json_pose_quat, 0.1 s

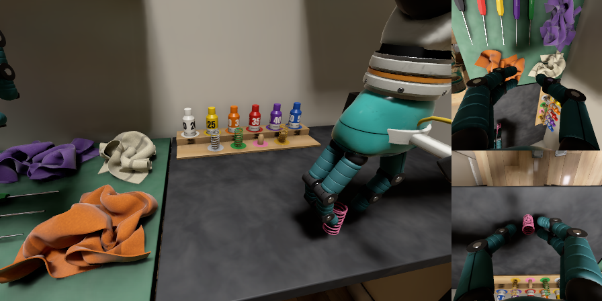R 339 -216 50, 7 0 -100, 1 100 0, 34, tips 0 -26 146, 12 25 147, -12 25 147. L 445 160 183, 34 -2 -94, 94 -6 34, 30, tips 0 24 145, 12 -24 146, -12 -23 146. Base. Head -14 29. Camera 191 -22 233, 85 -22 -48, -25 -97 0
{"right": {"position": [0.339, -0.216, 0.050], "rotation": [0.035, 0.006, 0.999, 0.001], "gripper": 0.034, "thumb": [0.000, -0.026, 0.146], "index": [0.012, 0.025, 0.147], "middle": [-0.012, 0.025, 0.147]}, "left": {"position": [0.445, 0.160, 0.183], "rotation": [0.126, 0.719, 0.673, 0.119], "gripper": 0.030, "thumb": [0.000, 0.024, 0.145], "index": [0.012, -0.024, 0.146], "middle": [-0.012, -0.023, 0.146]}, "base": [0.000, 0.000, 0.000], "head": [-0.248, 0.499]}

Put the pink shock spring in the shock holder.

{"right": {"position": [0.338, -0.216, 0.044]}, "left": {"index": [0.012, -0.023, 0.146]}}
